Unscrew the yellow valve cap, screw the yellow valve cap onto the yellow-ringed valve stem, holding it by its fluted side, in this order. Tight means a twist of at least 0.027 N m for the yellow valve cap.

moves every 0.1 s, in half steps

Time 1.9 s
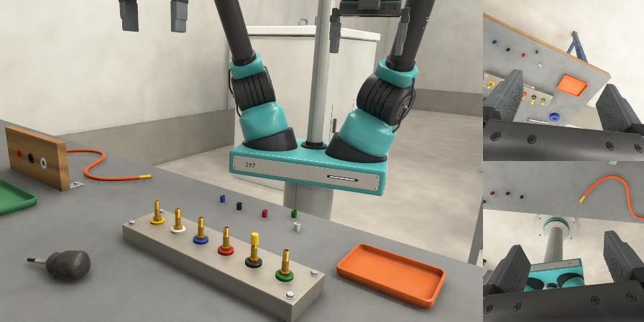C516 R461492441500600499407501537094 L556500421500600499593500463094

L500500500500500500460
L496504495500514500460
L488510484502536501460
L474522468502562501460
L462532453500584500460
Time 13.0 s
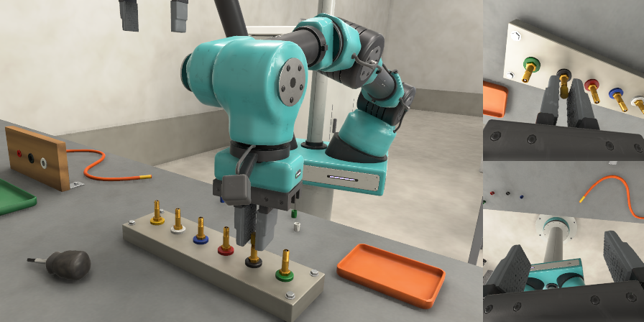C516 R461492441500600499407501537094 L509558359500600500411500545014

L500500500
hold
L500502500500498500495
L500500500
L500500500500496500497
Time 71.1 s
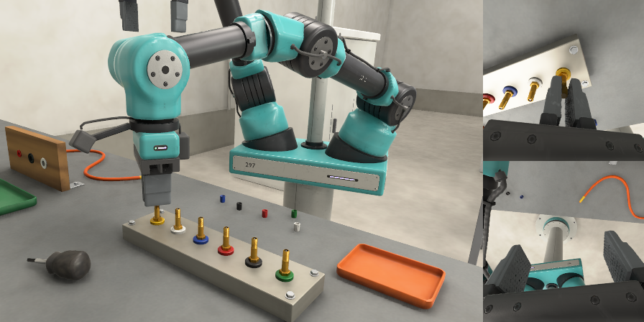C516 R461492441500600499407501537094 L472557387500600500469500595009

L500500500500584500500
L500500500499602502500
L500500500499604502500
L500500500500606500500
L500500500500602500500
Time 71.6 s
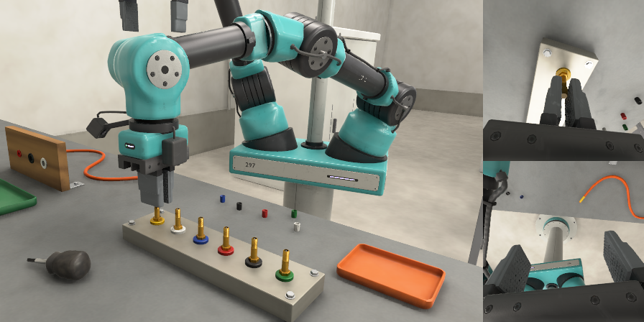C516 R461492441500600499407501537094 L472557387500600500559500580009

L500500500499602502500
L500500500500604500500
L500500500500604500500
L500500500502604501500
L500500500502606501500
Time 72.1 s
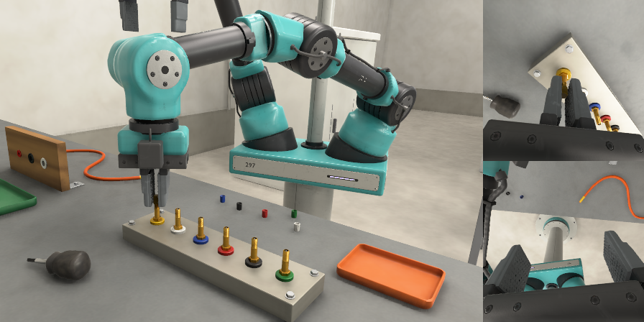C516 R461492441500600499407501537094 L472557387500600500600500495009

L500500500499606502500
L500500500499604502500
L500500500500604500500
L500500500500606500500
L500500500499604502500
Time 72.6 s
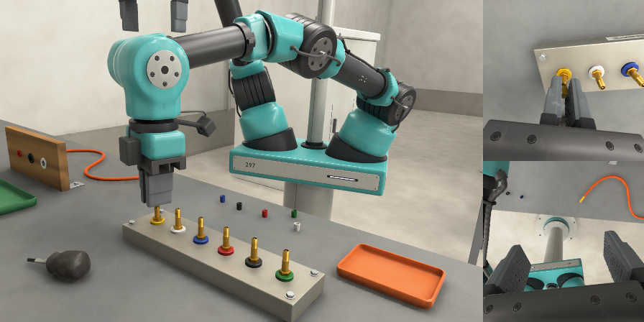C516 R461492441500600499407501537094 L472557387500600500551500414009

L500500500499602502500
L500500500500606500500
L500500500500604500500
L500500500500604500500
L500500500499604502500
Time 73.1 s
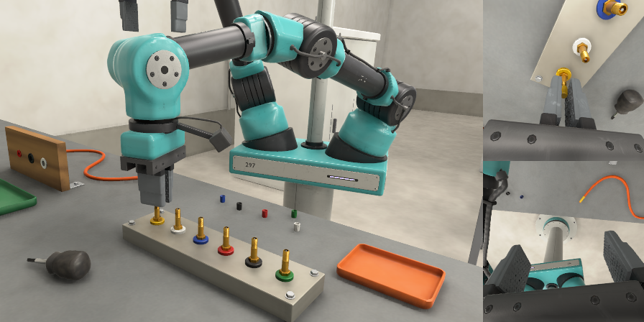C516 R461492441500600499407501537094 L472557387500600500456500410009

L500500500499604502500
L500500500500602500500
L500500500500606500500
L500500500500606500500
L500500500499604502500
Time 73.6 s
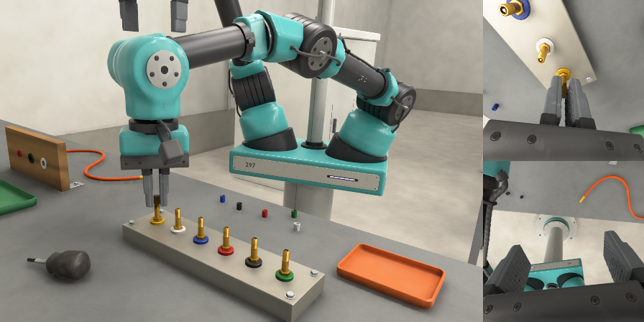C516 R461492441500600499407501537094 L472557387500600500401500487009

L500500500499604502500
L500500500500606500500
L500500500500602500500
L500500500502578501500
L500500500502534501500
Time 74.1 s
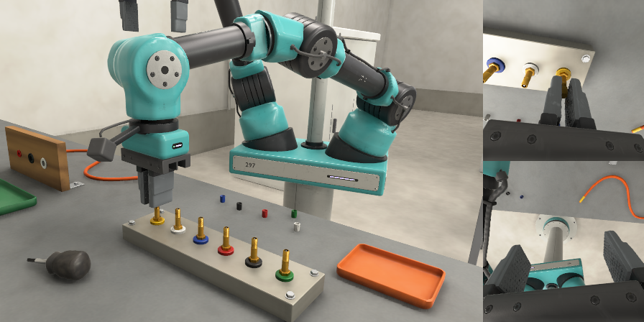C516 R461492441500600499407501537094 L472557387500600500424500565009

hold
hold
L500500500500496500505
L500500500500486500500
L500500500498452499500
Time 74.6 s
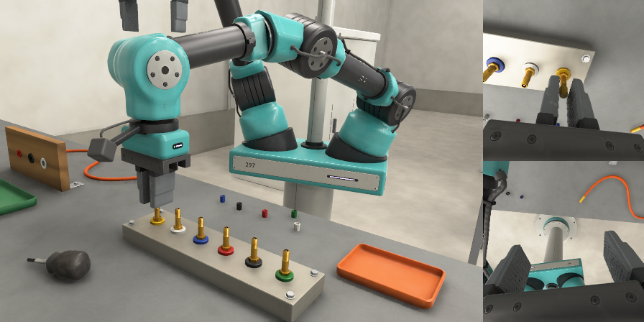C516 R461492441500600499407501537094 L472557387500600500418500558014

L500500500498416499500
L500500500500400500500
L501500498500394500500
L500500500501394498500
L500500500501396498500
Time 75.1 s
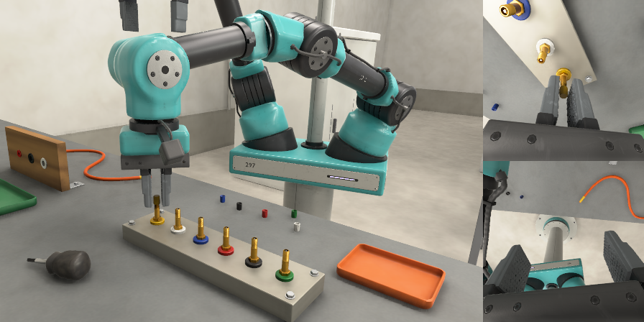C516 R461492441500600499407501537094 L472557387500600500405500467014

L500502500500396500500
L500500500500396500500
L500500500501394498500
L500500500501396498500
L500500500500396500500
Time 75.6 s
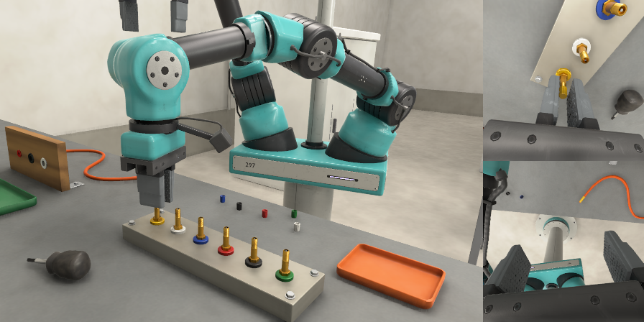C516 R461492441500600499407501537094 L472557387500600500475500403014

L500500500500396500500
L500500500501396498500
L500500500501396498500
L500500500500396500500
L500500500500396500500
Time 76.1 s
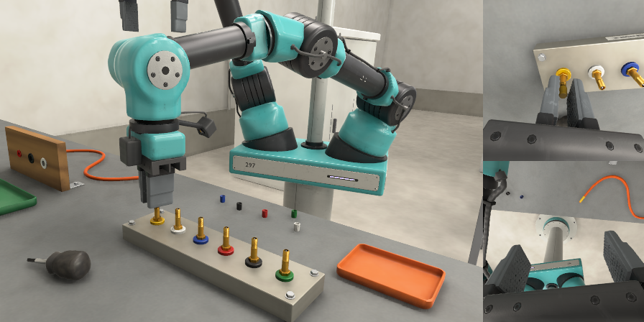C516 R461492441500600499407501537094 L472557387500600500567500425014

L500500500501394498500
L500500500501396498500
L500500500500394500500
L500500500500394500500
L500500500501396498500
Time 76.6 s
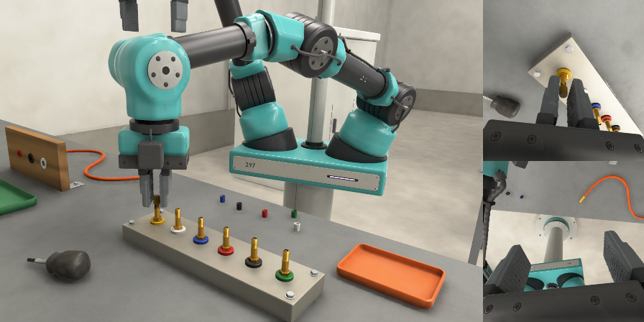C516 R461492441500600499407501537094 L472557387500600500599500515014

L500500500501396498500
L500500500500396500500
L500500500498398499500
L500500500501396498500
L499500502501396498500
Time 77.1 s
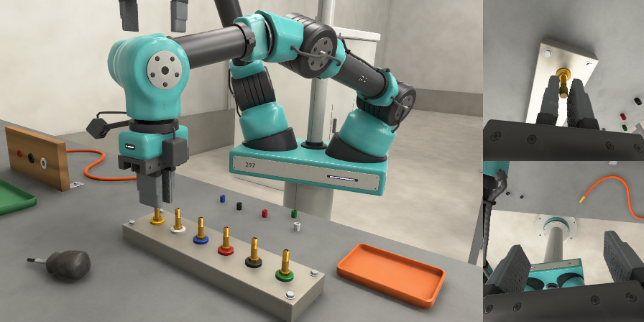C516 R461492441500600499407501537094 L472557387500600500551500586014

L500500500500396500500
L500500500500396500500
L501500498500394500500
L500500500501422498500
L500500500501466498500
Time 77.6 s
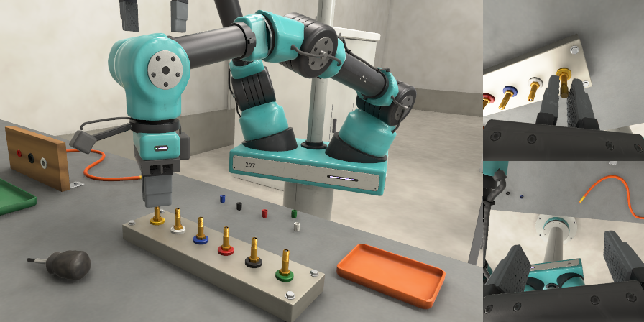C516 R461492441500600499407501537094 L472557387500600501461500592014

hold
hold
L500500500500504500495
L500500500499512502500
L500500500499548502497
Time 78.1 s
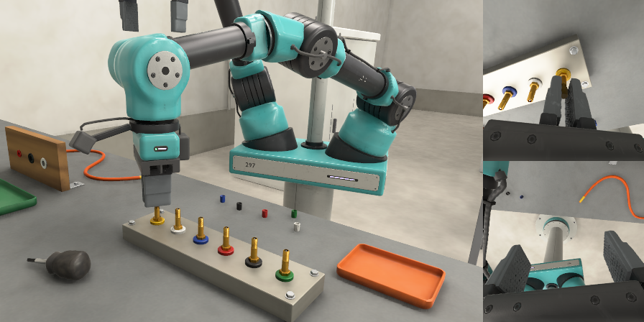C516 R461492441500600499407501537094 L472557387500600500464500593009

L500500500500586500500
L500500500500602500500
L500500500499604502497
L500500500499604502500
L500500500500606500500
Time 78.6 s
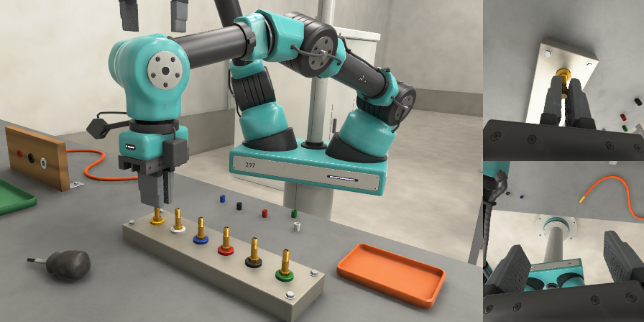C516 R461492441500600499407501537094 L472557387500600500559500581009

L500500500500604500500
L500500500499604502500
L500500500499606502500
L500500500500604500500
L500500500500602500500
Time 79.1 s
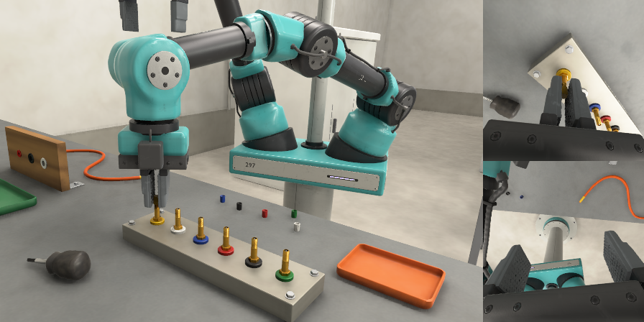C516 R461492441500600499407501537094 L472558387500600500600500506009

L501500498500606500500
L500500500500606500500
L500500500500606500500
L500500500499606502500
L500500500499604502500
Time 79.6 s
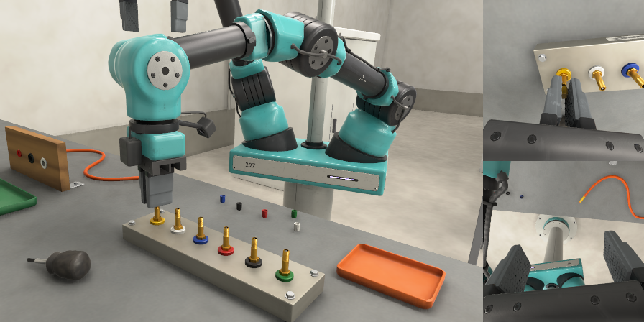C516 R461492441500600499407501537094 L472558387500600500551500414009

L500500500500604500500
L500500500500604500500
L500500500500604500500
L500500500500604500500
L500500500500606500500
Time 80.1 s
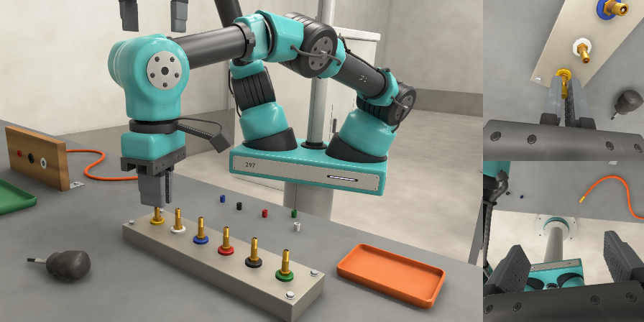C516 R461492441500600499407501537094 L472558387500600500457500410009

L500500500500606500500
L500500500500606500500
L500500500499602502500
L500500500501604503500
L500500500502604501500
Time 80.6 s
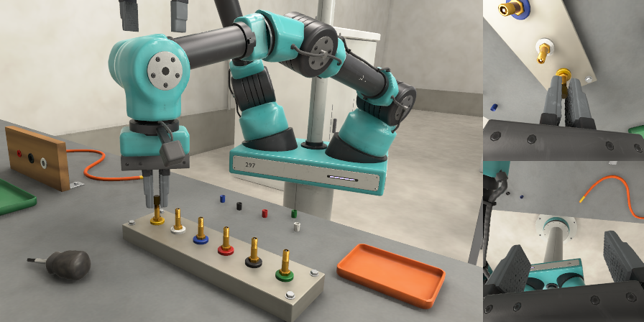C516 R461492441500600499407501537094 L472558387500600500401500486009

L500500500500604500500
L500500500499606502500
L500500500499604502500
L500500500500578500500
L500500500500536500500
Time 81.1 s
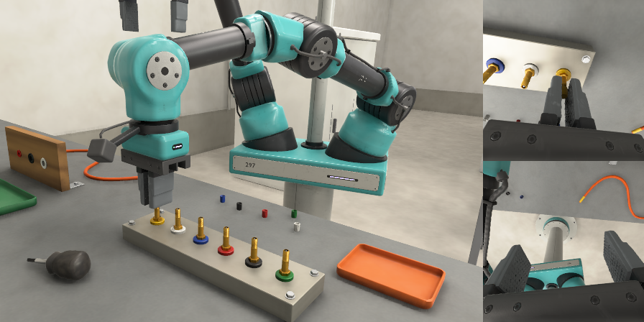C516 R461492441500600499407501537094 L472558387500600500423500564009

L500500500500508500500
hold
L500500500500500500505
L500500500500498500500
L500500500500494500500
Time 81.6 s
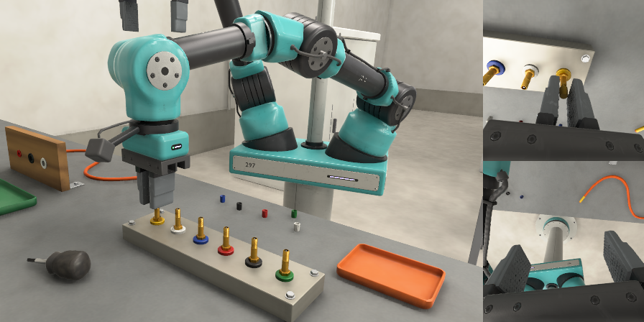C516 R461492441500600499407501537094 L472558387500600500424500565014

L500500500500468500500
L500500500500428500500
L500500500500402500500
L500500500501398498500
L500500500501396498500
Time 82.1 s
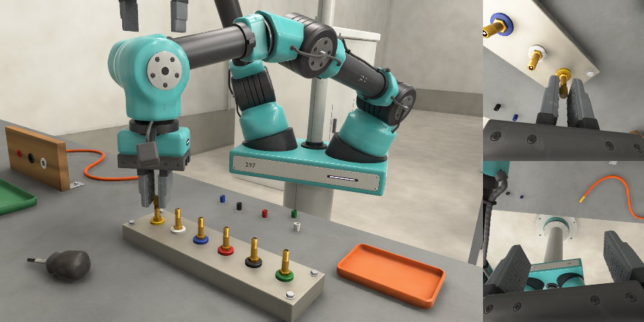C516 R461492441500600499407501537094 L472558387500600500400500495014

L500500500500394500500
L500498500500396500500
L500500500501396498500
L500500500501396498500
L500500500499394497500
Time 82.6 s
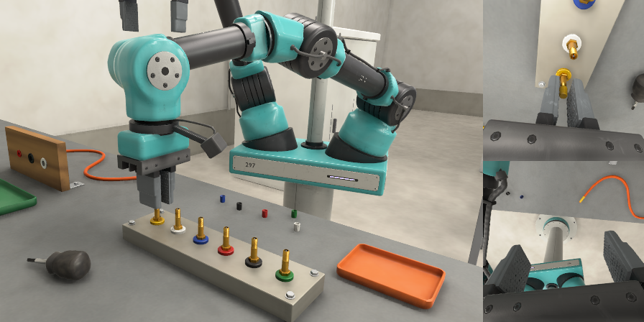C516 R461492441500600499407501537094 L472558387500600500441500419014

L500500500498396499500
L500502500500396500500
L501498498500396500500
L500500500501396498500
L499500502501396498500
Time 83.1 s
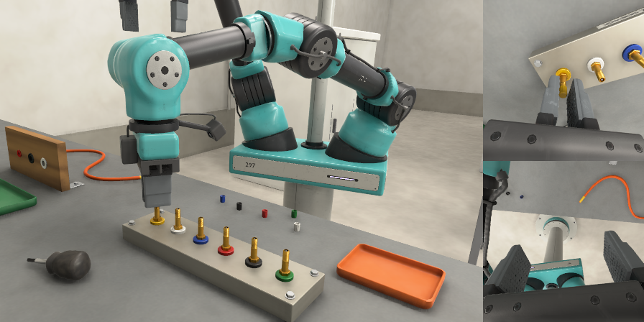C516 R461492441500600499407501537094 L472558387500600500544500410014

L500502500500396500500
L500500500500396500500
L500500500500396500500
L500500500500394500500
L500498500500396500500
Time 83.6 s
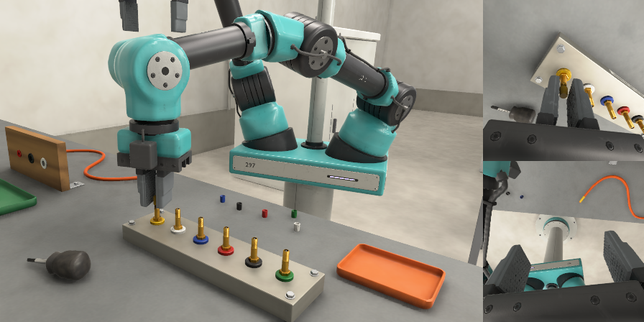C516 R461492441500600499407501537094 L472558387500600500599500488014

L500500500501398498500
L500500500501396498500
L500500500500396500500
L500500500500396500500
L500500500500398500500
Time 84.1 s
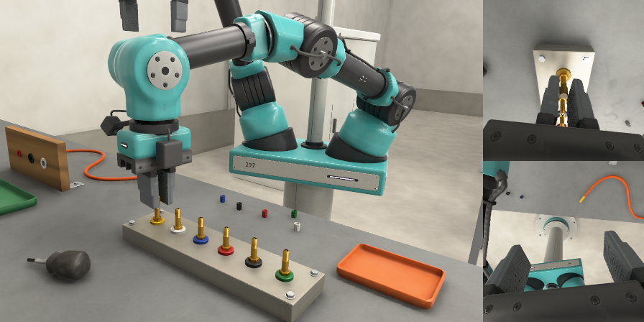C516 R461492441500600499407501537094 L472558387500600500565500576014

L500500500500396500500
L500500500501396498500
L500500500501396498500
L500500500500394500500
L500500500500408500500
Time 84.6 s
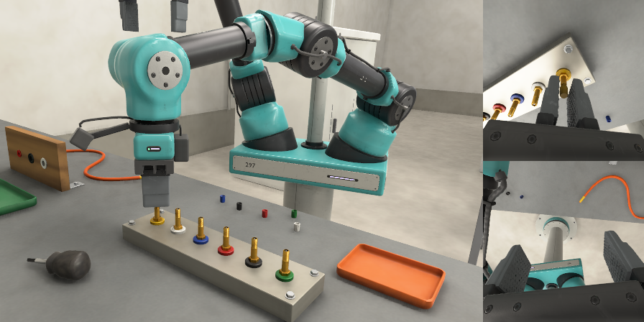C516 R461492441500600499407501537094 L472558387499600500474500596014

L500500500501448498500
L500500500500484500500
hold
hold
L500500500500504500495
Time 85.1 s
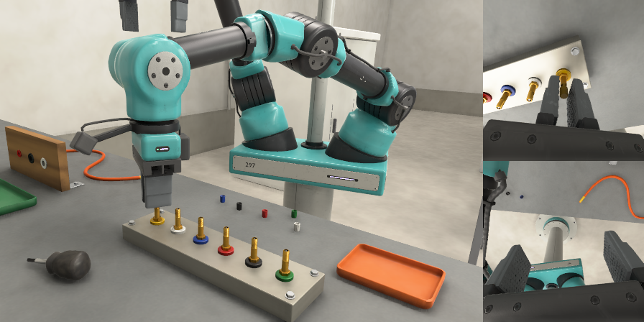C516 R461492441500600499407501537094 L472558387499600500460500592014

L500500500500514500500
L500500500500548500497
L500500500500584500500
L500500500500600500500
L500500500499602502500
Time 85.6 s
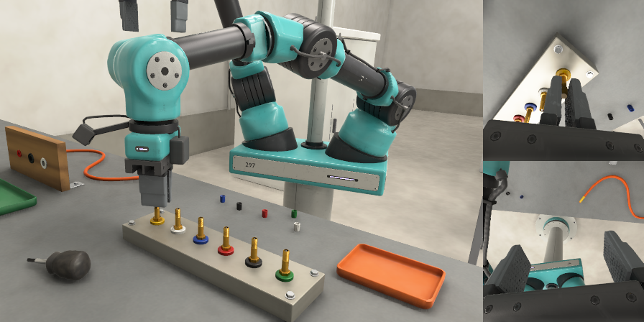C516 R461492441500600499407501537094 L472558387500600500524500597009

L500500500499604502500
L501500498500604500500
L501500498500606500500
L500500500499606502500
L500500500499604502500
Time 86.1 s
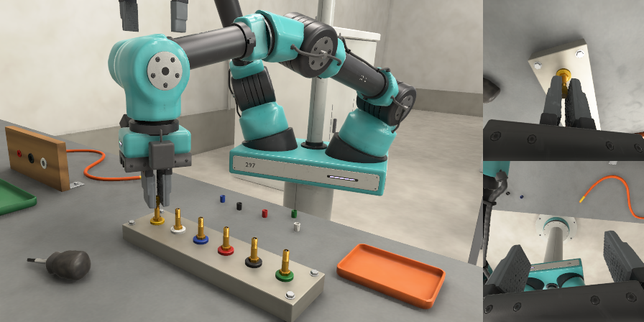C516 R461492441500600499407501537094 L472558387500600500594500534009

L500500500500604500500
L501500498500604500500
L501500498500604500500
L500500500499604502500
L500500500499604502500
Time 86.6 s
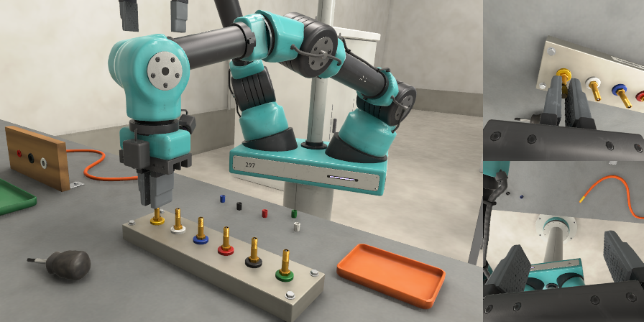C516 R461492441500600499407501537094 L472558387500600500580500440009

L500500500500604500500
L500500500500604500500
L500500500500606500500
L500500500499604502500
L500500500499606502500
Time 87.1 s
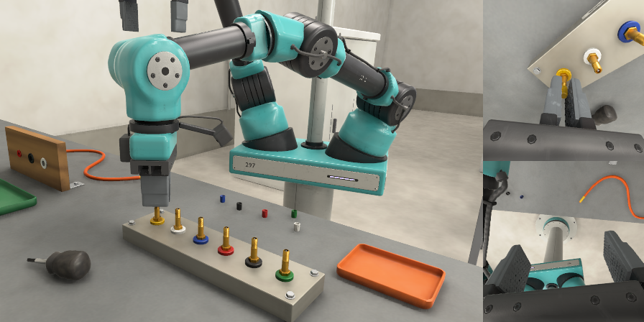C516 R461492441500600499407501537094 L472558387500600500495500400009

L500500500500604500500
L500500500500604500500
L500500500500604500500
L500500500499604502500
L500500500499604502500
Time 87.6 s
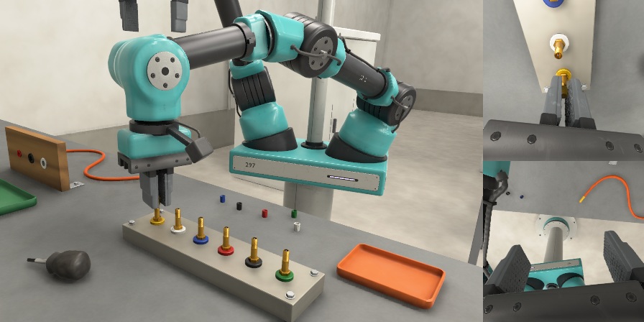C516 R461492441500600499407501537094 L472558387500600500414500450009

L500500500500604500500
L500500500500604500500
L500500500500604500500
L500500500499602502500
L500500500499604502500
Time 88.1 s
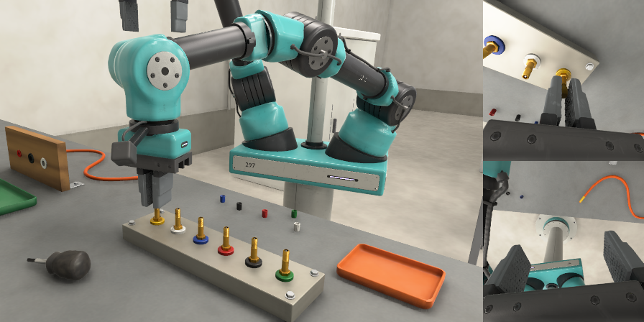C516 R461492441500600499407501537094 L472558387500600499410500543009

L500500500500578500500
L500500500500538500500
hold
hold
L500500500500496500505
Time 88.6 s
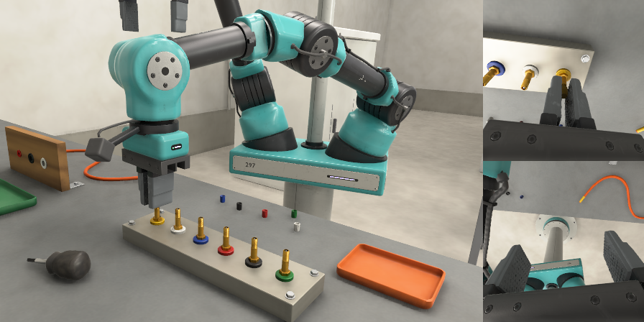C516 R461492441500600499407501537094 L472558387500600499424500565009

L500500500500486500500
L500500500501452498500
L500500500501416498500
L500500500500398500500
L500500500500396500500
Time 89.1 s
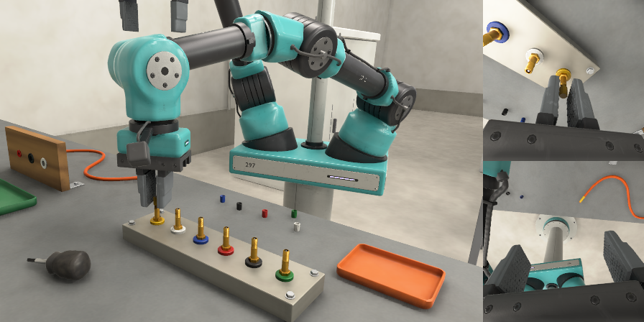C516 R461492441500600499407501537094 L472558387500600500400500507014

L500500500500396500500
L500502500500394500500
L500500500501394498500
L500500500501396498500
L500500500500396500500
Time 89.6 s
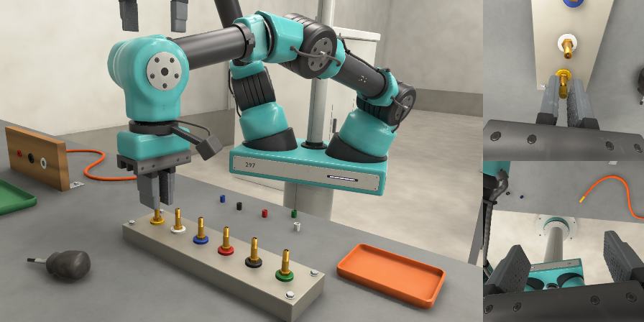C516 R461492441500600499407501537094 L472558387500600500440500420014

L500500500500396500500
L500500500501396498500
L500500500501396498500
L500500500500396500500
L500500500500396500500
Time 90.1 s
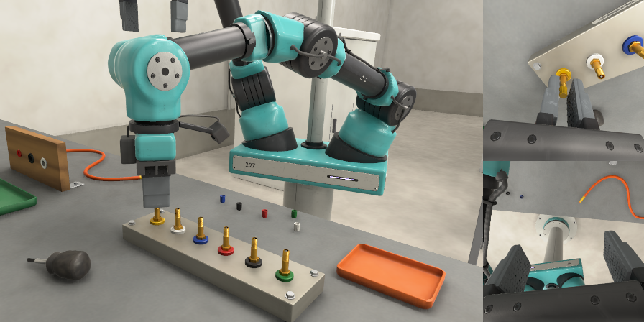C516 R461492441500600499407501537094 L472558387500600500534500406014

L500500500501396498500
L500500500501398498500
L500500500500396500500
L500500500500394500500
L500500500501394498500
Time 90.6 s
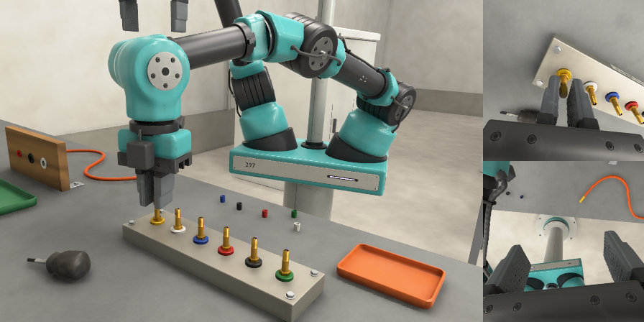C516 R461492441500600499407501537094 L472558387500600500597500476014

L500500500501396498500
L500500500500398500500
L500500500500396500500
L500500500501396498500
L500500500501394498500
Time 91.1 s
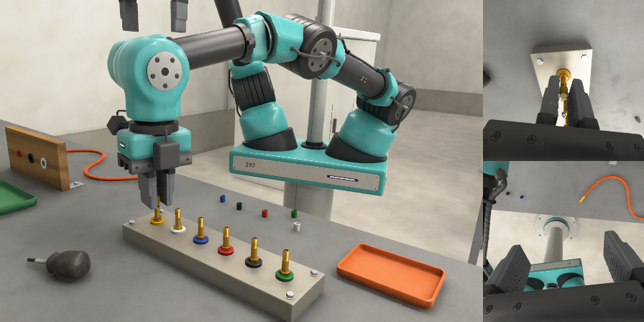C516 R461492441500600499407501537094 L472558387500600501574500567014

L500500500498396499500
L500500500498396499500
L500500500500398500500
L500500500500394500500
L500500500501396498500
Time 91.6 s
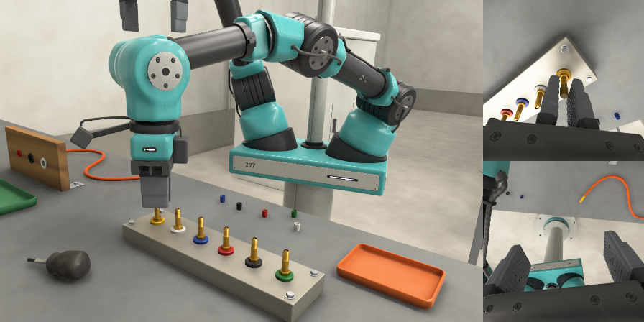C516 R461492441500600499407501537094 L472558387500600500484500599014

L500500500501422498500
L500500500500466500500
hold
hold
L500500500500500500495
L500500500500502500500
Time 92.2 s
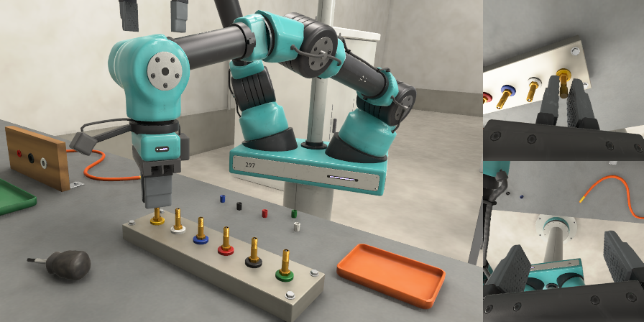C516 R461492441500600499407501537094 L472558387500600500460500592014

L500500500500512500500
L500500500500548500497
L500500500500586500500
L500500500499602502500
L500500500499606502500
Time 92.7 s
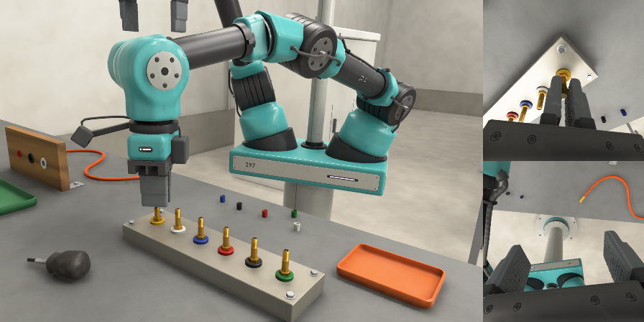C516 R461492441500600499407501537094 L472558387500600500504500600009

L500500500500604500500
L500500500500604500500
L500500500500604500500
L500500500502604501500
L500500500502606501500
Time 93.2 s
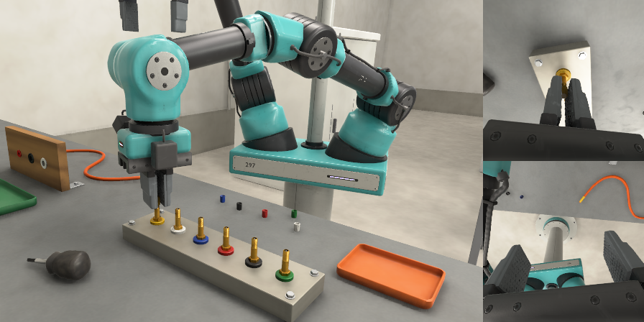C516 R461492441500600499407501537094 L472558387500600500590500544009

L500500500499606502500
L500500500499606502500
L500500500500606500500
L500500500500606500500
L500500500500604500500
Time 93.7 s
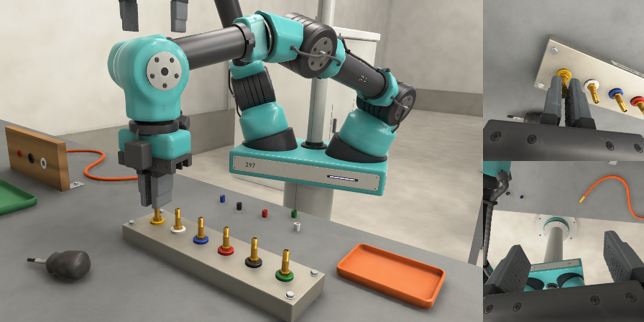C516 R461492441500600499407501537094 L472558387500600500586500448009

L500500500500604500500
L500500500502604501500
L500500500501604503500
L500500500499604502500
L500500500500606500500
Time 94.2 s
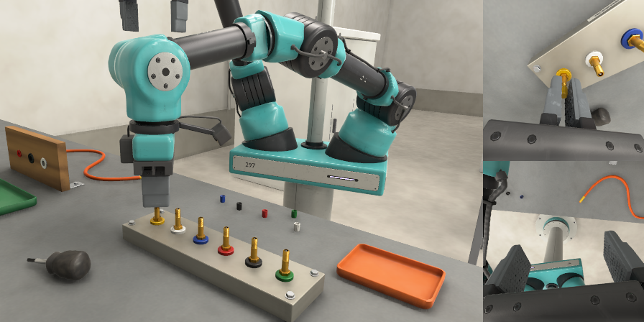C516 R461492441500600499407501537094 L472558387500600500504500400009

L500500500500604500500
L500500500499604502500
L500500500499604502500
L500500500500606500500
L500500500500604500500
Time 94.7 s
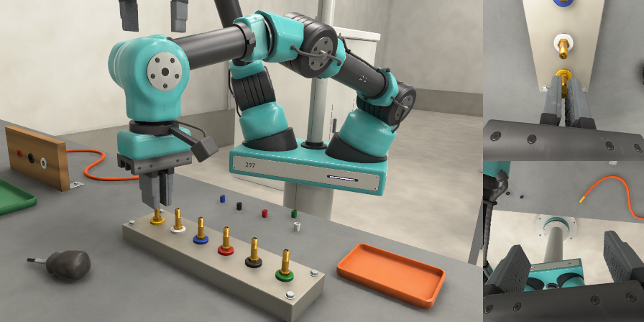C516 R461492441500600499407501537094 L472558387500600500419500441009

L500500500499604502500
L500500500499604502500
L500500500500602500500
L500500500500606500500
L500500500502604501500
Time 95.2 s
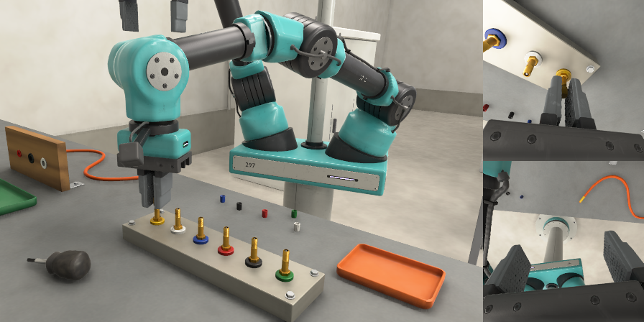C516 R461492441500600499407501537094 L472558387500600500406500535009

L500500500502578501500
L500500500500536500500
hold
hold
L500500500500496500505
